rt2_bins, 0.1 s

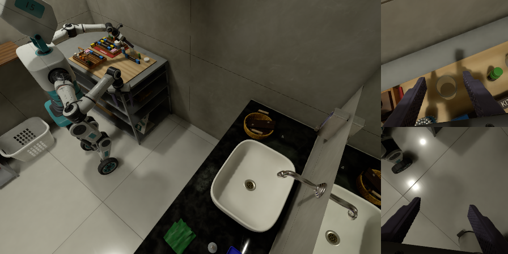R 278 -470 1033, 0 0 -100, 74 -67 0, 87. L 773 272 936, 57 -4 -82, -7 -100 0, 67. Base. Camera -34 -1420 2007, 42 43 -80, 73 -68 1

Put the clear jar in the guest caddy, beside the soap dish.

0 128 128 128 128 128 128 83 128 127 123 128 128 128 122 128 128 128
